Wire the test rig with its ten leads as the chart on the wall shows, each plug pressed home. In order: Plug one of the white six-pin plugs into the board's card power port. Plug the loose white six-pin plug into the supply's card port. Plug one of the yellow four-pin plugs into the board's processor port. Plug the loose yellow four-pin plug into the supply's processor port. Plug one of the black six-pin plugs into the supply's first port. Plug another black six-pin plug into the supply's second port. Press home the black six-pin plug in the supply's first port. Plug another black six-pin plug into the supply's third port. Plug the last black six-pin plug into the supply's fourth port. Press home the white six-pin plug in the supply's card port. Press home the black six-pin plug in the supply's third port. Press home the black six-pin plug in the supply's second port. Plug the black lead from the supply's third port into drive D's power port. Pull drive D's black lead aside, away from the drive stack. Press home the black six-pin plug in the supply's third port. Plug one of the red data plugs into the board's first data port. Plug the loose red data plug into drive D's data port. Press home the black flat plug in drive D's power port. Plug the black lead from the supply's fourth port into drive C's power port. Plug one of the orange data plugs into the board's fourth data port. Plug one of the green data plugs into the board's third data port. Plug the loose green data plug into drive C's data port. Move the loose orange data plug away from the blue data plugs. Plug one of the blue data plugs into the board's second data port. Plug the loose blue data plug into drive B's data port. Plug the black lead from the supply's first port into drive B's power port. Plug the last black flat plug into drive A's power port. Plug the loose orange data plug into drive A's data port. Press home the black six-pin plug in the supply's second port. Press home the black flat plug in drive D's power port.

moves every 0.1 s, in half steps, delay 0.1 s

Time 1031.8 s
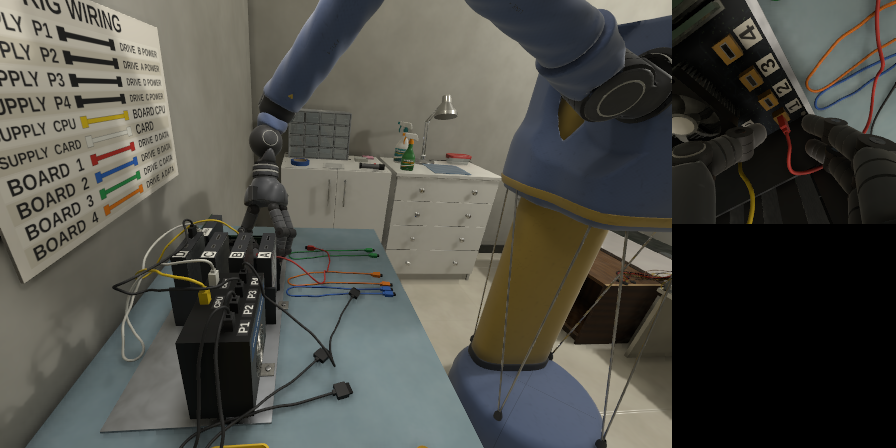C524 R462588407506590457587474458042t500469676i515529678m485538679e526432408

R503466520m500503500
R501474518m500491499
R500486511m500487499
Rm500488499
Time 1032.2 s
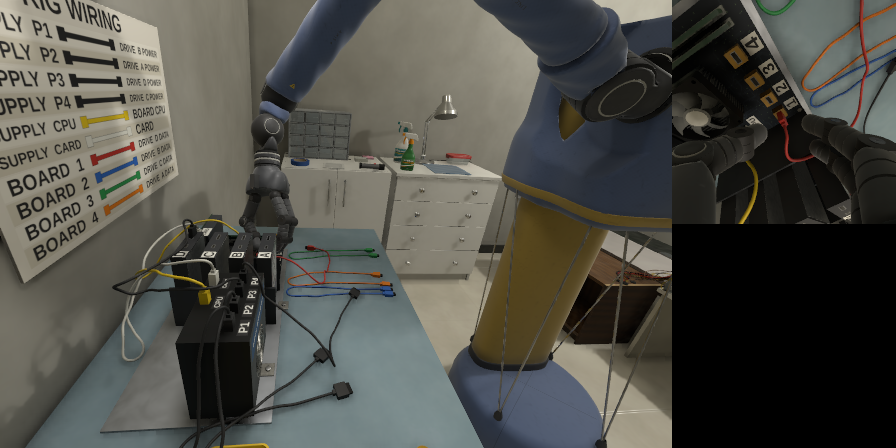C524 R462583410506590457587474457041t500470676i515529678m485539679e527429408

Rm500493499
hold
R507482510t500504501i500495500m500494500e496514493
R514456526t500504500e503510475
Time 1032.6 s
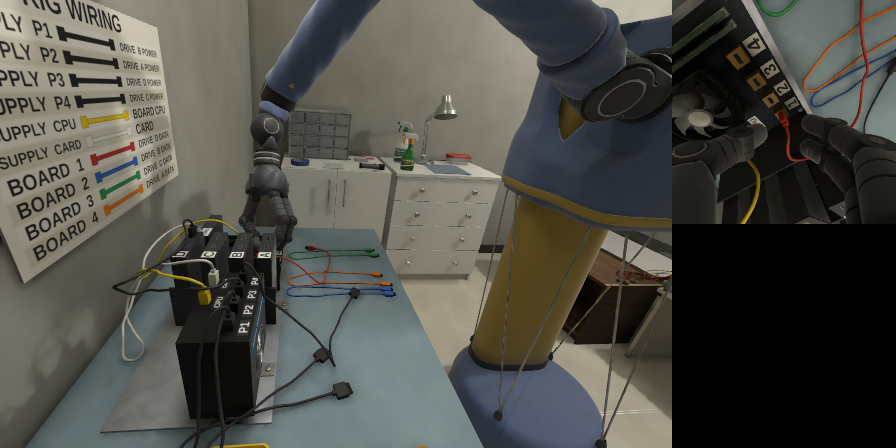C524 R462583410506590457587474457036t500470676i515529678m485529678e527429408

R521446536500508500500t500501500i500499500m500499500e506498483
R528458540496522499500t500507498i500494498m500494498e506486503
R531480537493532498500t500501500i500499500m500499500
R529494530494536500500t500506499i500495499m500495499
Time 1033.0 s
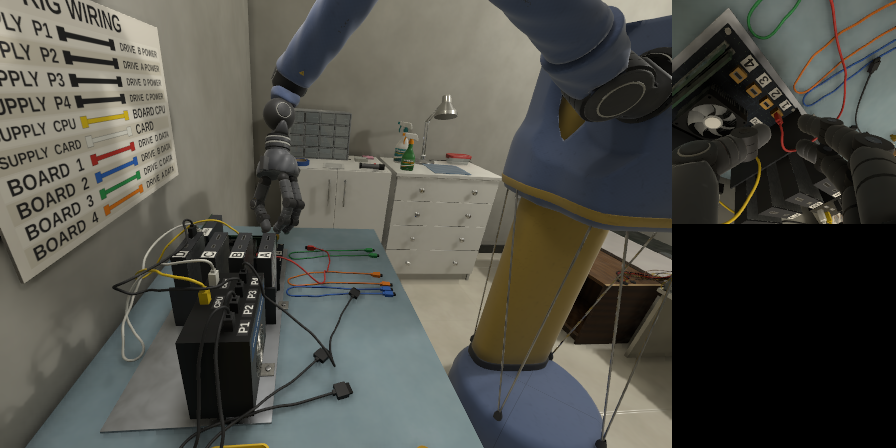C524 R466574418501589455581473448025t500476676i515523677m485524677e530426404

R527500524496536499500t500499501i500501501m500500501
R528502520496536499500
R528504523494536500500
R528504523496536501500i500501500e499502501
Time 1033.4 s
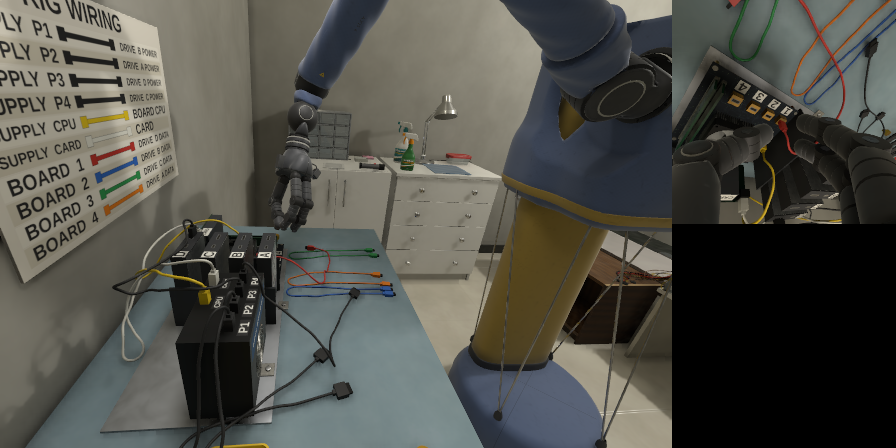C524 R471574422489588453564470429024t500476677i515523678m485523678e532422405

R528502523496536501500e499514482
R529502522496536501500e499518479
R527504522496536501500e499510490
R527504522496536501500
